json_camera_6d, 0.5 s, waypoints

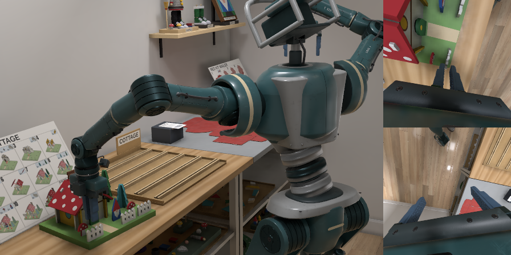R 422 -287 1986, 4 96 27, -100 1 8, 110. L -286 253 1482, 4 97 26, 79 13 -60, 14. Base. Camera 1510, -3 -97 -26
{"right": {"position": [0.422, -0.287, 1.986], "rotation": [-0.077, 0.268, -0.960, -0.996, 0.014, 0.084], "gripper": 0.110}, "left": {"position": [-0.286, 0.253, 1.482], "rotation": [0.615, -0.226, 0.755, 0.787, 0.130, -0.603], "gripper": 0.014}, "base": [0.000, 0.000, 0.000]}

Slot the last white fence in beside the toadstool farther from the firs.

{"right": {"position": [0.422, -0.287, 1.986], "rotation": [-0.077, 0.268, -0.960, -0.996, 0.014, 0.084], "gripper": 0.110}, "left": {"position": [-0.324, 0.181, 1.418], "rotation": [0.616, -0.226, 0.754, 0.787, 0.129, -0.604], "gripper": 0.014}, "base": [0.000, 0.000, 0.000]}
